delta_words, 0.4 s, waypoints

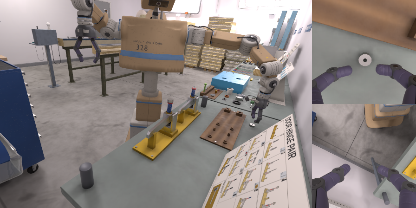R -308 164 799, 0 100 0, 99 0 -14, 50, tips 0 -33 146, 0 33 147. L 610 450 837, 0 100 1, 28 0 96, 38, tips 0 27 130, 0 -27 130. Base. Camera 1311, 3 42 91, 100 -8 0

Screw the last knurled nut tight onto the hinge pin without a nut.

R right 0 tipaway 0 open 1t500499499i500500500 L right 2 down 40 away 2 tipnear 1 ccw 1 close 1t500500500i500500500 B500500500
